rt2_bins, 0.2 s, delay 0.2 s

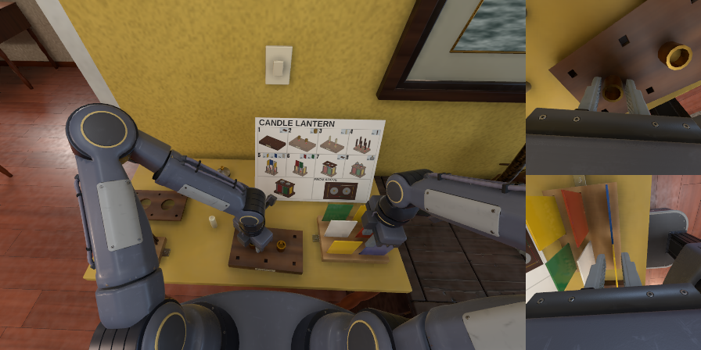R 308 -265 954, 0 0 -100, -100 0 0, 22. L 321 45 843, 0 0 -100, -64 -77 0, 35. Base. Camera 48 3 1527, 62 3 -78, 5 -100 0

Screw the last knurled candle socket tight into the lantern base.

0 128 128 128 128 128 128 203 128 128 128 128 128 190 175 128 128 128
